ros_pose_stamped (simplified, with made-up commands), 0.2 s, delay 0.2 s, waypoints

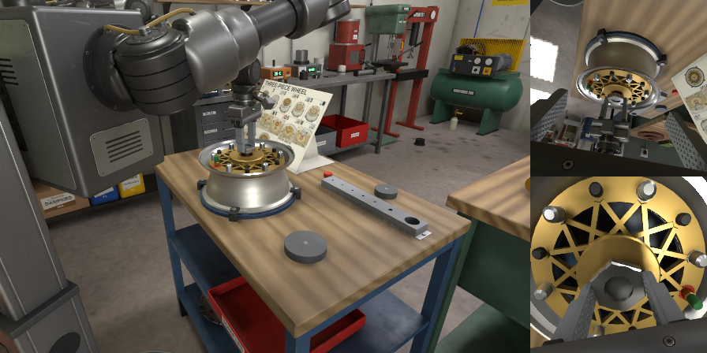R 461 -167 162, 0 0 -100, -100 -1 0, 53. L 535 110 307, -21 -60 -77, 94 -33 0, 110. Base. Camera -295 -621 477, 80 42 -43, 46 -89 -1
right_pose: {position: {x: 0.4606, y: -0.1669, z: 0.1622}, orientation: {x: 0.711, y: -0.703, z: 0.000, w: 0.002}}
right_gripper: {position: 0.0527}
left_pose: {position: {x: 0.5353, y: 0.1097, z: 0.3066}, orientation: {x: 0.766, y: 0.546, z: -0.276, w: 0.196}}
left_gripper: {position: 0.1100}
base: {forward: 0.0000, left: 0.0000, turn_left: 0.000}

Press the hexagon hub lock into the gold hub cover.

right_pose: {position: {x: 0.4612, y: -0.1669, z: 0.1399}, orientation: {x: 0.711, y: -0.703, z: 0.000, w: 0.001}}
right_gripper: {position: 0.0433}
left_pose: {position: {x: 0.5358, y: 0.1099, z: 0.3074}, orientation: {x: 0.767, y: 0.544, z: -0.277, w: 0.195}}
base: {forward: 0.0005, left: 0.0000, turn_left: 0.001}
